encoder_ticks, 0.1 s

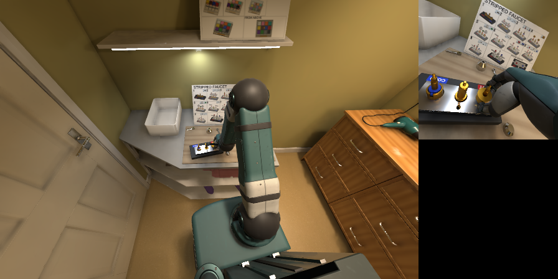R joints 3 39 131 -31 26, 539 7 67, 13 26 -96, 92 -40 2, 29, tips 16 28 124, 24 74 126, 7 71 124. Torso joints 655. Base. Head -12 52. Camera 13 157 821, 61 -13 -78, -21 -98 0
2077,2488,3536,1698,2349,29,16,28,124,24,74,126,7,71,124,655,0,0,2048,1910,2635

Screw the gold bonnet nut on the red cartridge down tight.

2056,2471,3501,1791,2039,35,14,25,124,24,77,126,7,75,124,655,0,0,2048,1910,2635
